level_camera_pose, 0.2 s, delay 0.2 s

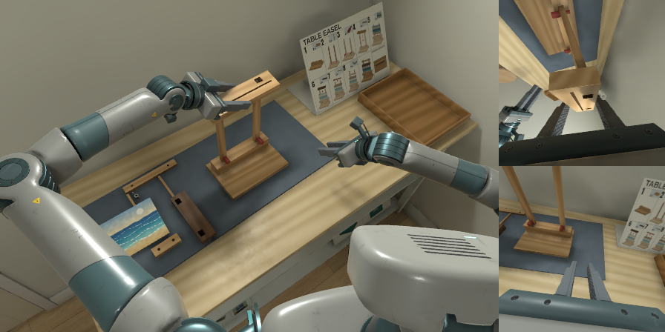R 236 891 677, -41 72 55, 80 -1 60, 26. L -34 718 731, 61 56 56, -58 -15 80, 61. Base. Camera 1061, -1 82 57, 100 1 0
R559723419459572555580499560026 L492679433561556556442485580061 B500500500

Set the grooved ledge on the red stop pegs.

L491681433561556556442485580051
